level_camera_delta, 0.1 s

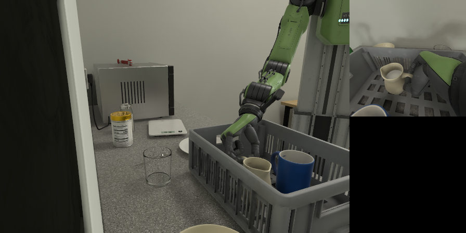R 172 275 515, 13 82 -56, -97 -2 -25, 0, tips 17 35 106, 19 56 108, 7 44 65, -10 41 57. Camera 362, 0 27 96, 100 1 0

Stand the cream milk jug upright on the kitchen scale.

R501500499500500500499t502511494i502489494m500501498r499501500
